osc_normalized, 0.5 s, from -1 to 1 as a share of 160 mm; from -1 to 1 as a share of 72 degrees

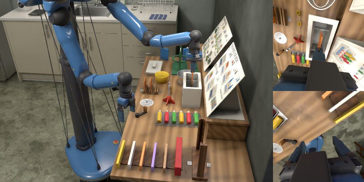R 519 -248 141, 0 0 -100, 0 -100 0, 94. L 672 263 218, 0 0 -100, 91 42 0, 2. Base. Camera 1268 -1237 1063, -48 70 -53, 84 55 -3

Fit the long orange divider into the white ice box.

[0.000, 0.000, 0.000, 0.000, 0.000, 0.000, -1.00, 0.000, 0.000, -0.390, 0.000, 0.003, 0.000, 1.00, 0.000, 0.000, 0.000]
